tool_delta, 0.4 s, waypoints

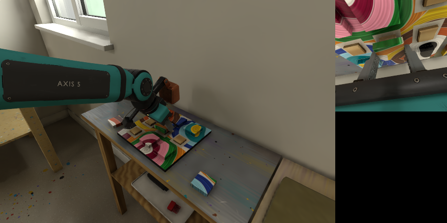R -15 402 523, 34 86 37, -73 0 69, 51. Camera 448, 0 55 83, 100 0 0

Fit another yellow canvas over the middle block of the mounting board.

R509500514500499501491
